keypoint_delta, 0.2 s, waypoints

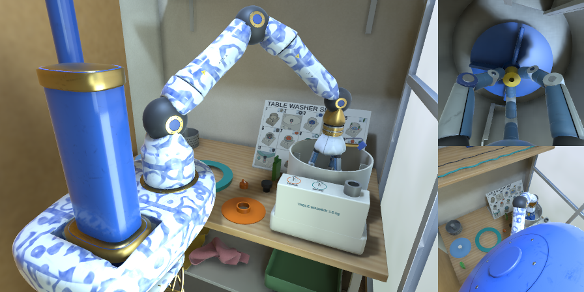R 347 450 806, 1 100 1, -68 1 -73, 23, tips 0 -19 146, 18 10 146, -16 9 146. Base. Camera 569, 0 39 92, 100 0 0

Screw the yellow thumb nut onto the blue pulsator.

R501501501500501503495500495t500499500i501501500m499500500 B500500500
